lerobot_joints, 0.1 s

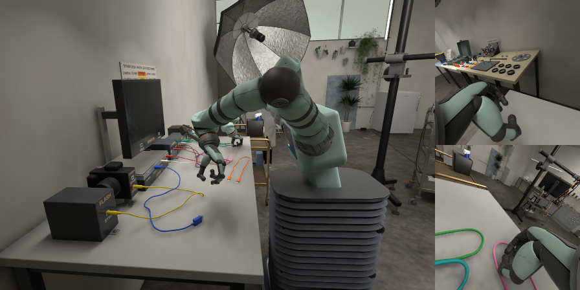R joints 117 93 -123 120 -130 120 -21, 379 -447 -3, 13 -23 -97, -87 -49 0, 0, tips 14 32 90, 15 47 92, 5 37 62. L joints 150 80 -138 117 -133 136 -29, 440 409 142, 28 41 -87, 82 -57 0, 13, tips 14 -22 90, 14 -57 92, 5 -37 62. Torso joints 133. Base. Camera 346 1001 423, 10 -96 -27, -99 -10 -2
{"right_j1.pos": 116.9, "right_j2.pos": 93.3, "right_j3.pos": -123.0, "right_j4.pos": 120.3, "right_j5.pos": -130.3, "right_j6.pos": 119.9, "right_j7.pos": -20.6, "right_grip.pos": 0, "right_thumb_x.pos": 14.3, "right_thumb_y.pos": 31.9, "right_thumb_z.pos": 90.1, "right_index_x.pos": 15.4, "right_index_y.pos": 47.2, "right_index_z.pos": 91.7, "right_middle_x.pos": 4.6, "right_middle_y.pos": 36.6, "right_middle_z.pos": 62.5, "left_j1.pos": 150.1, "left_j2.pos": 80.1, "left_j3.pos": -137.6, "left_j4.pos": 117.4, "left_j5.pos": -132.6, "left_j6.pos": 136.4, "left_j7.pos": -29.2, "left_grip.pos": 16, "left_thumb_x.pos": 14.2, "left_thumb_y.pos": -21.6, "left_thumb_z.pos": 90.5, "left_index_x.pos": 14.2, "left_index_y.pos": -56.8, "left_index_z.pos": 91.6, "left_middle_x.pos": 5.3, "left_middle_y.pos": -36.7, "left_middle_z.pos": 62.2, "t1.pos": 133.3, "forward.pos": 0.0, "left.pos": 0.0, "turn_left.pos": 0.0}

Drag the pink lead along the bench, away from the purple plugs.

{"right_j1.pos": 116.8, "right_j2.pos": 94.0, "right_j3.pos": -123.4, "right_j4.pos": 120.0, "right_j5.pos": -130.9, "right_j6.pos": 119.6, "right_j7.pos": -21.3, "right_grip.pos": 0, "right_thumb_x.pos": 15.3, "right_thumb_y.pos": 30.9, "right_thumb_z.pos": 92.1, "right_index_x.pos": 14.9, "right_index_y.pos": 48.1, "right_index_z.pos": 92.3, "right_middle_x.pos": 4.7, "right_middle_y.pos": 36.7, "right_middle_z.pos": 62.4, "left_j1.pos": 150.2, "left_j2.pos": 80.1, "left_j3.pos": -137.6, "left_j4.pos": 117.4, "left_j5.pos": -132.5, "left_j6.pos": 136.5, "left_j7.pos": -29.2, "left_grip.pos": 16, "left_thumb_x.pos": 14.3, "left_thumb_y.pos": -21.7, "left_thumb_z.pos": 90.5, "left_index_x.pos": 13.9, "left_index_y.pos": -56.5, "left_index_z.pos": 91.5, "left_middle_x.pos": 5.2, "left_middle_y.pos": -36.9, "left_middle_z.pos": 62.4, "t1.pos": 133.2, "forward.pos": 0.0, "left.pos": 0.0, "turn_left.pos": 0.0}
